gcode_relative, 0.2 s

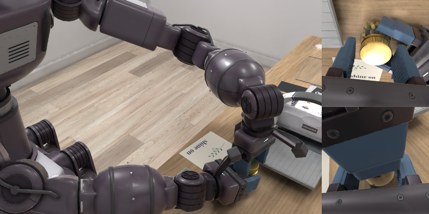R 764 261 38, 34 91 -23, 94 -35 0, 52. L 767 268 78, 1 -1 -100, -17 -99 1, 56. Camera 970 -317 658, -52 63 -58, 77 63 0

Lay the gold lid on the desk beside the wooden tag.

T1 G91 G1 X0.0 Y0.0 Z0.0 A0.0 B0.0 C0.0 S41.9
T2 G91 G1 X0.1 Y0.4 Z0.0 A0.0 B0.0 C-0.7 S56.0
